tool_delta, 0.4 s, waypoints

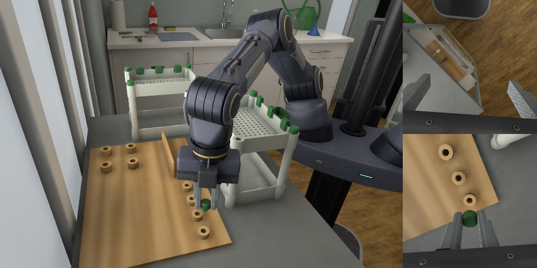R 25 398 390, 0 100 0, 100 0 -6, 20. L 466 214 457, 0 100 0, 88 0 -48, 110. Base. Camera 506, 2 52 85, 100 -4 0

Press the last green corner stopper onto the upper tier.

R553532385500500500480 L500500500500500500500 B500500500
